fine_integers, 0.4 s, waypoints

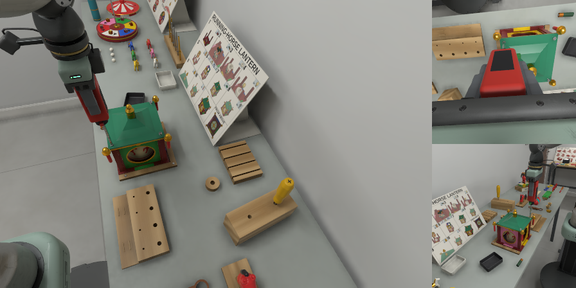R 273 -272 298, 1 -1 -100, 100 0 1, 42. Base. Camera -187 -355 684, 55 -27 -79, -35 -93 8
27303,-27217,29846,22168,22152,-3,4183,0,0,0

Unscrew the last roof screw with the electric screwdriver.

27312,-27169,29150,22189,22211,-13,3187,-5,-4,0
